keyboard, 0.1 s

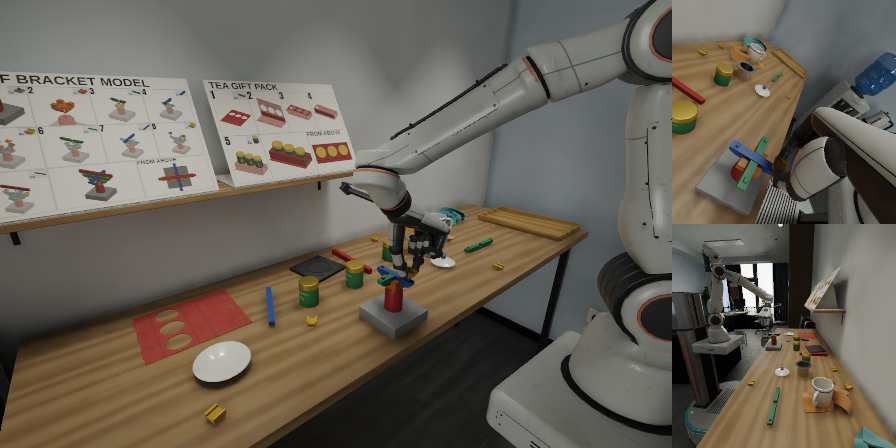R 175 369 708, 2 100 1, 80 -2 61, 9, tips 22 46 176, 22 88 177, 10 65 89, -14 60 80, -31 59 72. Base. Camera 536, 0 34 94, 100 1 0

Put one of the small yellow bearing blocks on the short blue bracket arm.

> f2 x9
